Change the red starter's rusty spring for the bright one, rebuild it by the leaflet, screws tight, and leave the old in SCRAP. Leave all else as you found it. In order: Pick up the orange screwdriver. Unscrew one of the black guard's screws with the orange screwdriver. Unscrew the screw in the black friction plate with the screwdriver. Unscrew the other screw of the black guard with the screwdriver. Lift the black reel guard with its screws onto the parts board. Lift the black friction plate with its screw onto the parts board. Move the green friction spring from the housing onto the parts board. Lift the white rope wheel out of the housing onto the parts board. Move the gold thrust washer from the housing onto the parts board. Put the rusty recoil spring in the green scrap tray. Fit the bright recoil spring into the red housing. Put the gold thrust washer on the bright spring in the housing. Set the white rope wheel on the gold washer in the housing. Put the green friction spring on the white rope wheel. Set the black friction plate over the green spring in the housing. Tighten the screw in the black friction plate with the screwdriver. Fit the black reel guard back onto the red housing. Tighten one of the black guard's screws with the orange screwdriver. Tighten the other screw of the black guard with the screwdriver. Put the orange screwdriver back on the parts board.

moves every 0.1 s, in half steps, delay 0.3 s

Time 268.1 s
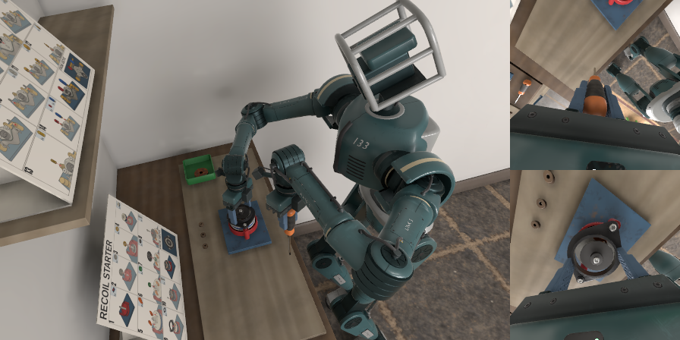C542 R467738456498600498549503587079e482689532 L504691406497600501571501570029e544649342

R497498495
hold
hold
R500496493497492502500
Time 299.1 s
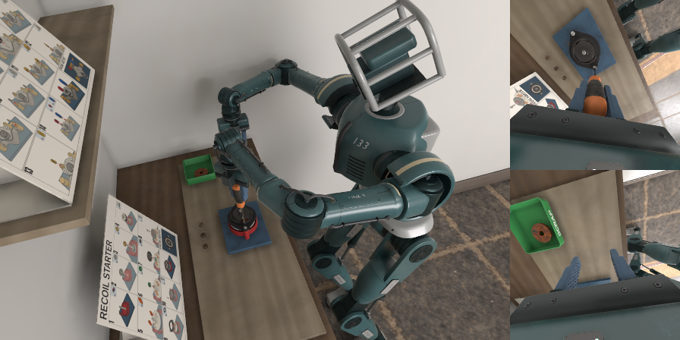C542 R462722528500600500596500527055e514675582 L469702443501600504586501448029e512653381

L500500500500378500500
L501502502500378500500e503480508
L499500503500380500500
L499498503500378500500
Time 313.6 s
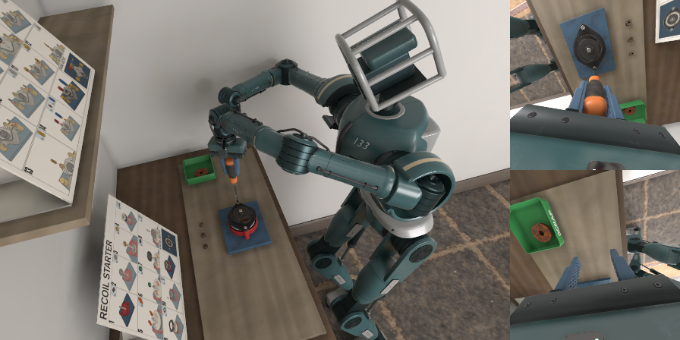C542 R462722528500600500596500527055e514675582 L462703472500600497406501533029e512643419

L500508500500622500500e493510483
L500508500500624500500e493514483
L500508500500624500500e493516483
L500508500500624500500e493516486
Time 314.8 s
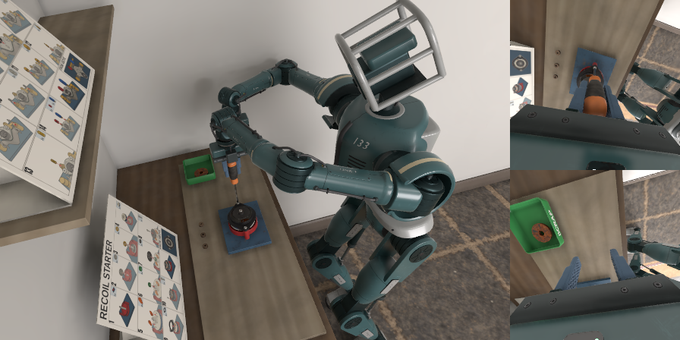C542 R462721528500600500596500527055e514674582 L462703472498600504598501520029e509650410

L500508500500622500500e497518507
L498508501500624500500e498514511
L498508501500624500500e497510514
L498508501500624500500e500508510
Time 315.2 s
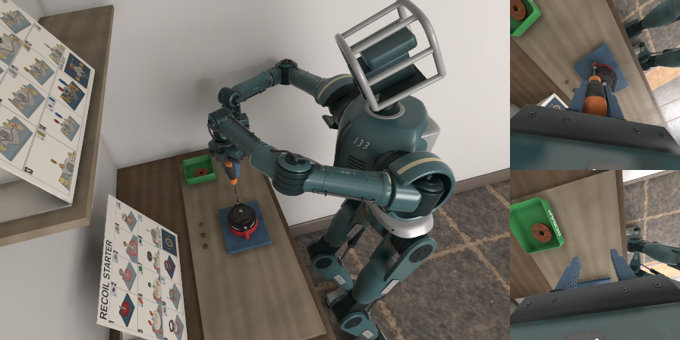C542 R462722528500600500596500527055e514674582 L462704472502600504579501438029e508652411

L498508501500622500500
L498508501500624500500
L498508501502614499500
L498508501502574499500
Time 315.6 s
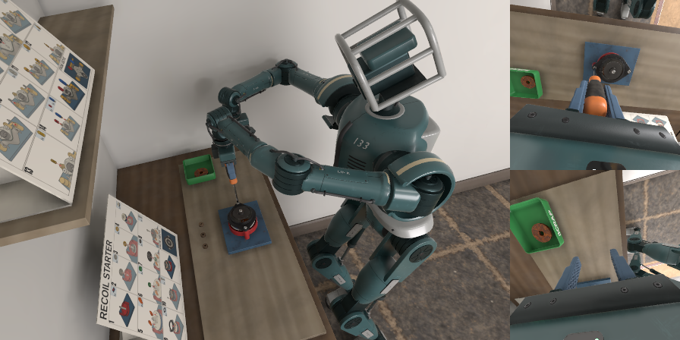C542 R462721528500600500596500527055e514675582 L462704472503600501503501400029e508654414

L500508500500530500500
hold
hold
L498498501
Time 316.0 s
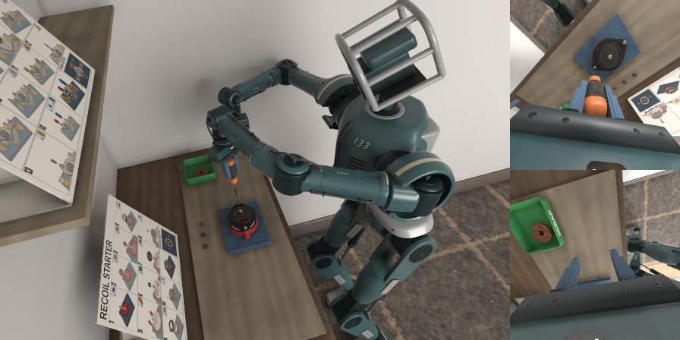C542 R462721528500600500596500527055e514675582 L462704472503600498437501422029e508656415

L498490501500492500500e502488503
L500488500500452500500e503486501
L502490499500408500500e503490493
L501496497500384500500e500494490
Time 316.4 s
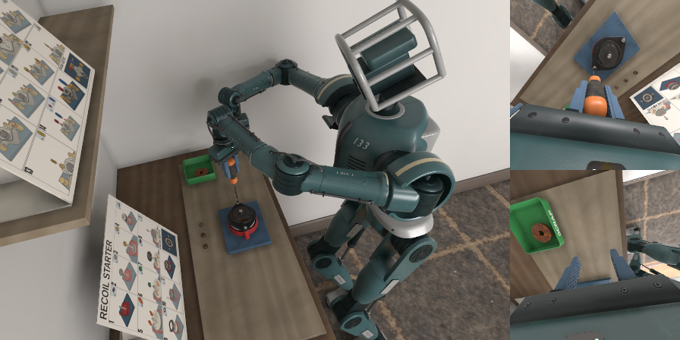C542 R462722528500600500596500527055e514675582 L462704472503600498432501426029e508656415

L499498498500378500500
L500500500500378500500
L500500500501380502500e499490488
L500500500501378502500
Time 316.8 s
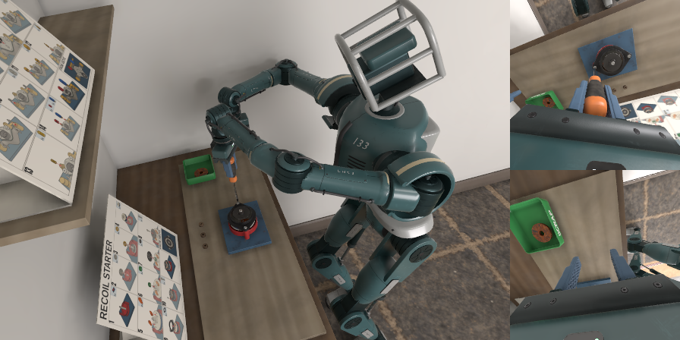C542 R462721528500600500596500527055e514674582 L462702472504600500482501402029e508654415

L502500499500378500500
L502500499500376500500e502486492
L501500502500378500500
L501498502500378500500e505482497
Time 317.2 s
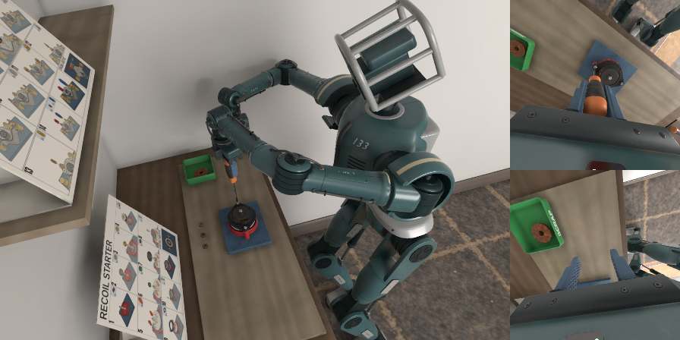C542 R462722528500600500596500527055e514675582 L462702472502600503564501423029e508652412

L501500502500378500500
L500500500500378500500e505482504
L500500500500378500500
L500500500500378500500
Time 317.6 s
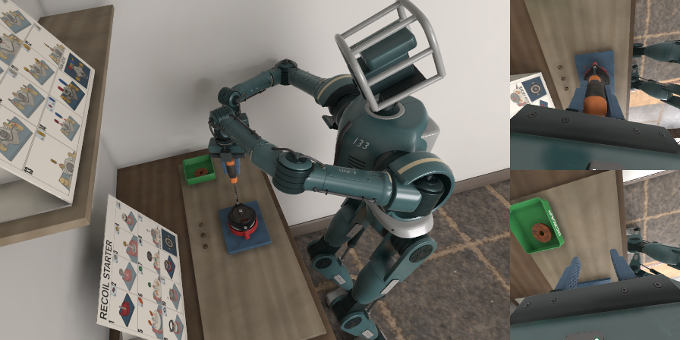C542 R462721528500600500596500527055e514675582 L462702472499600504600501502029e509650411

L499500503501378502500e505484511
L498500501501378502500
L500500500500378500500e507484517
L500500500500378500500
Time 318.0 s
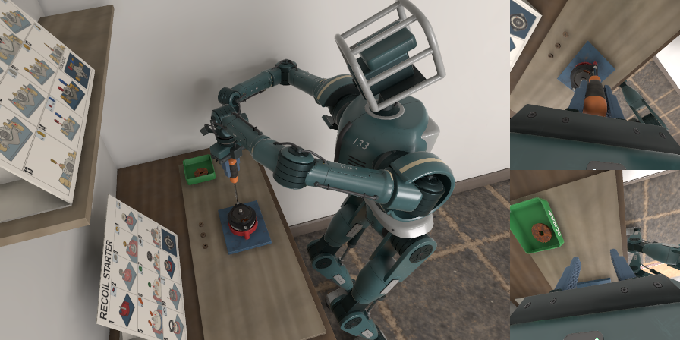C542 R462722528500600500596500527055e514675582 L462702472497600502562501578029e510647412

L498500501500378500500
L498498501500378500500e506490520
L499500498500386500500
L500506500498426501500
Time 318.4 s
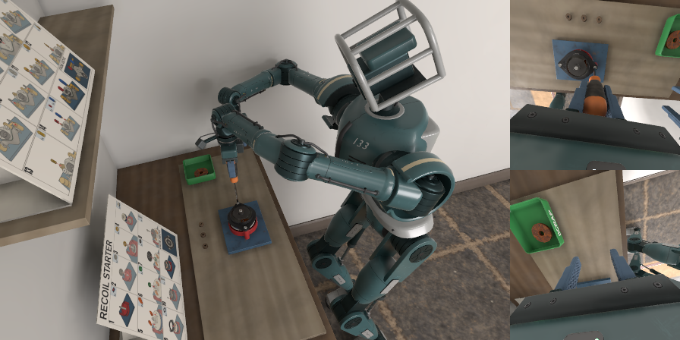C542 R462722528500600500596500527055e514675582 L462702472496600498479501598029e511644415

L500512500
L500514500
L500510500500508500500
L500510500500550500500
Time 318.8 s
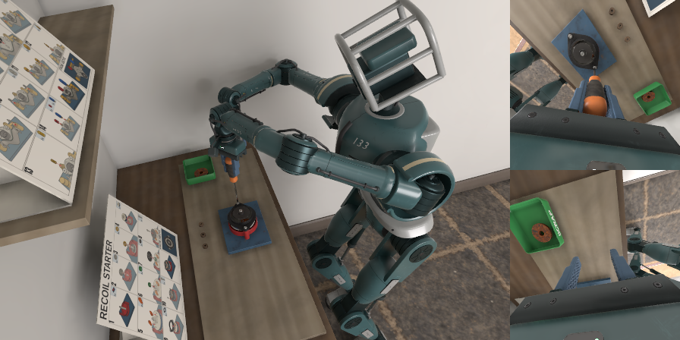C542 R462722528500600500596500527055e514675582 L462702472499600496418501557029e512643418

L500512500500594500500e495506486
L501508497500618500500e493506483
L500508500500624500500e494510480
L499508498499624498500e493516483
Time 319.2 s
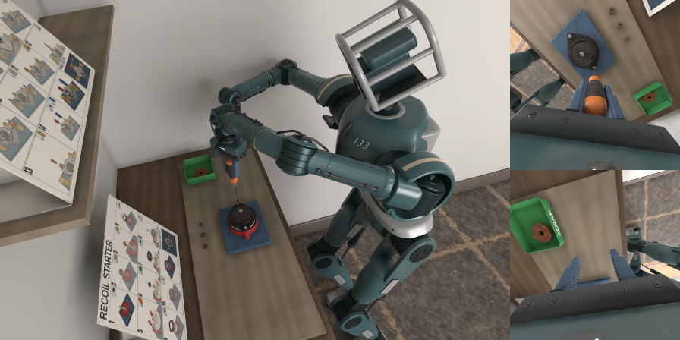C542 R462721528500600500596500527055e514674582 L462703472498600496420501560029e511644418

L499508498499624498500e495516482
L499508498500624500500e493516483
L500508500500624500500e493518486
L500508500500624500500e494520487
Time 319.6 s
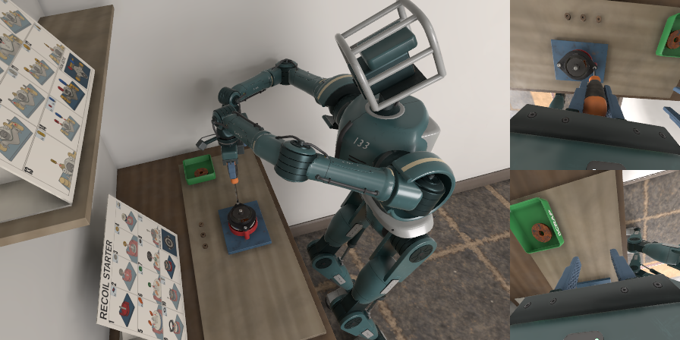C542 R462722528500600500596500527055e514674582 L462704472496600499501501600029e510645414

L499508498500626500500e493520493
L499508498500624500500e494520494
L499508498500624500500e495518496
L499508498500622500500e496516501
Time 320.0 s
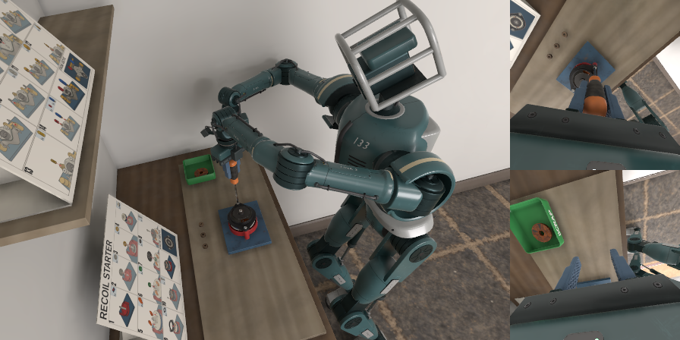C542 R462721528500600500596500527055e514674582 L462704472497600503578501562029e509648411

L497508499500624500500e496518505
L498508501500624500500e495518511
L498508501500624500500e497516509
L498508501500624500500e498514511
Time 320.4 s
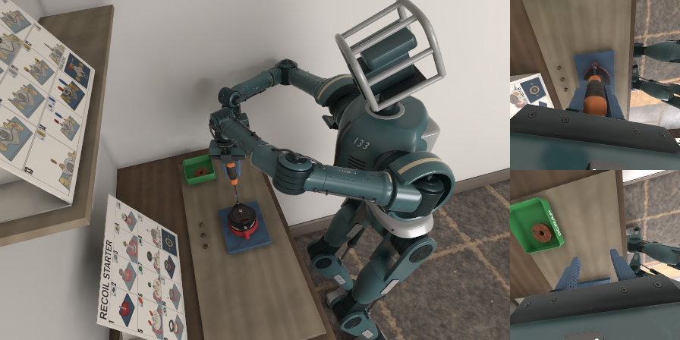C542 R462721528500600500596500527055e514675582 L462704472499600504599501490029e508651410

L500508500500626500500e498514508
L498508501500624500500e500512510
L498508501500624500500e500508510
L498508501500624500500e498508511
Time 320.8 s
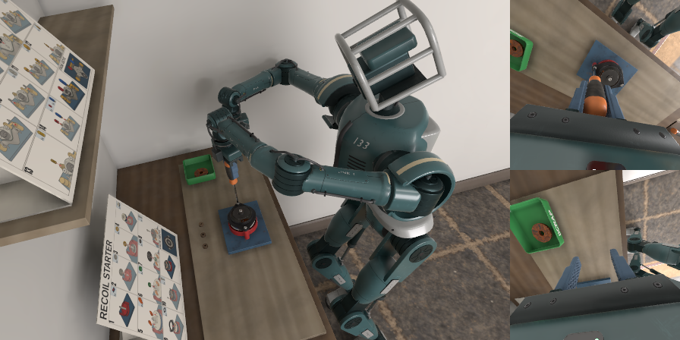C542 R462721528500600500596500527055e514674582 L462704472503600502546501411029e508654413

L498508501500618500500e499508506
L500508500500576500500
L500508500500530500500
hold
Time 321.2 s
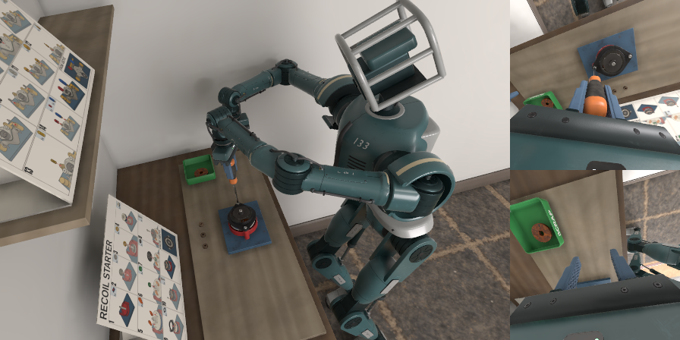C542 R462721528500600500596500527055e514675582 L462704472504600500471501404029e508655415

hold
L498498501
L498490501499494498500
L500488500500452500500
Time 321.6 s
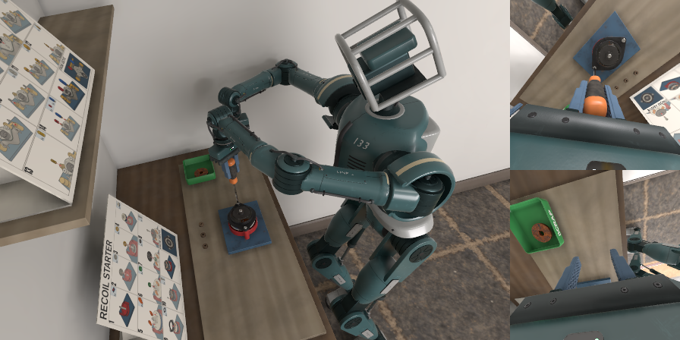C542 R462721528500600500596500527055e514675582 L462704472503600498433501426029e508655415

L502492499501406502500e499494491
L501496497501382502500e499490488
L499498498500378500500
L500500500500378500500
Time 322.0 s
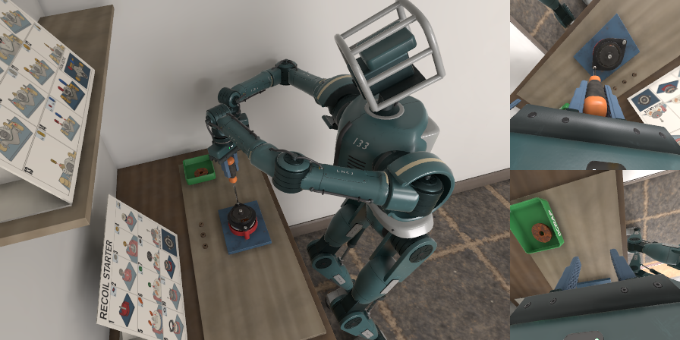C542 R462722528500600500596500527055e514675582 L462703472504600498443501418029e508655416

L500500500500378500500e502488489
L502500499500378500500
L503498501501380502500
L501500502501378502500e502488489
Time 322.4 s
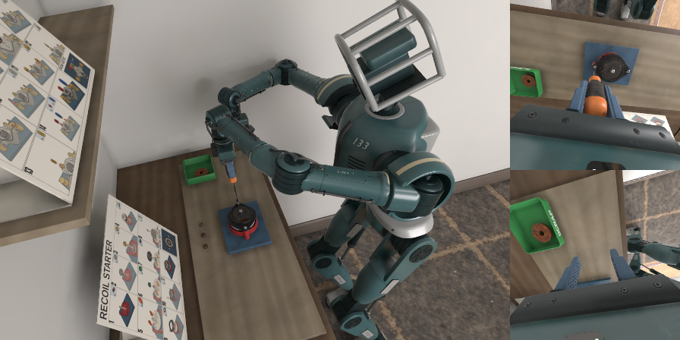C542 R462722528500600500596500527055e514675582 L462702472503600502525501403029e508654414

L500500500500376500500
L500500500500380500500
L501500502500380500500e504484499
L500500500500376500500
